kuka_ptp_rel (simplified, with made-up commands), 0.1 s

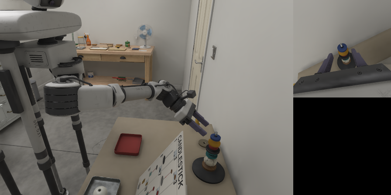R joints 67 104 -96 119 42 -64 -94, 840 -111 212, 79 -24 -57, -28 -96 1, 58. Torso joints 664. Base. Camera 692 -689 617, -12 89 -44, 99 14 0

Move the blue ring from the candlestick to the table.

PTP_REL {A1 -0.26, A2 -0.15, A3 -0.18, A4 -0.57, A5 -0.08, A6 0.25, A7 -0.19}
